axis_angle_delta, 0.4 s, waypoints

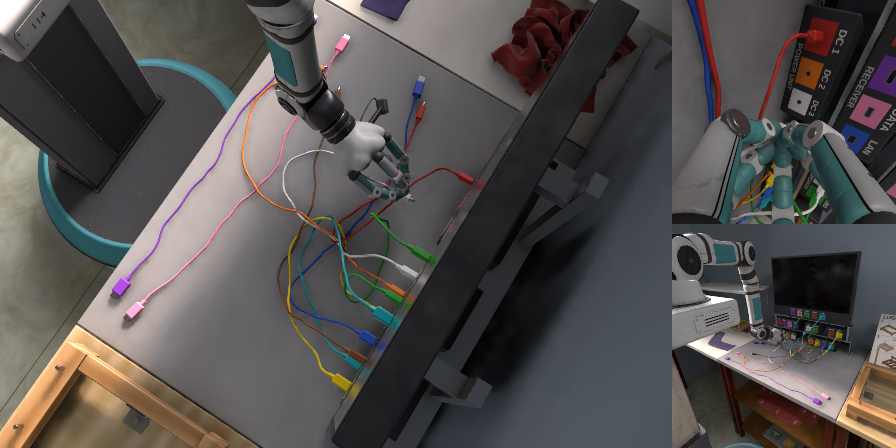R 673 105 63, 87 -11 -49, 31 -66 69, 5, tips 0 -18 145, 4 -5 142, 6 6 143, -4 3 143, -15 -1 145. Base. Camera 748 -245 1274, -11 19 -98, 85 53 1

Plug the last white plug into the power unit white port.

position: 3.7 -0.3 -1.6; rotation: -0.18 -0.52 -0.83 1.2; gripper: 0.2; thumb: 0.0 1.2 -0.7; index: -1.2 0.8 -1.0; middle: -1.1 -1.3 -1.1; ring: 1.1 -1.2 -1.1; little: 2.0 0.2 -1.2
base: 0.0 0.0 0.0
